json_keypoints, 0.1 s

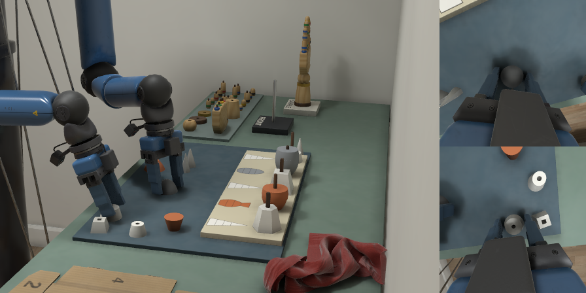R 288 -218 797, 37 0 -93, 0 -100 0, 49. L 359 -49 785, 15 -8 -99, -51 -86 0, 57. Base. Camera 789 -1463 1382, -20 93 -32, 98 22 1
{"right": {"points": [243.0, -217.4, 908.1, 287.7, -183.1, 796.7, 287.5, -252.3, 796.8]}, "left": {"points": [341.0, -39.3, 903.3, 339.3, -82.7, 785.0, 378.3, -16.2, 785.2]}, "base": [0.0, 0.0, 0.000]}

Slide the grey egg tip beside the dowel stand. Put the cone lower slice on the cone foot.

{"right": {"points": [242.7, -217.4, 908.6, 287.5, -186.1, 797.2, 287.4, -249.2, 797.3]}, "left": {"points": [341.0, -39.6, 904.0, 341.2, -80.3, 785.7, 376.6, -18.7, 785.8]}, "base": [-0.1, 0.0, 0.000]}
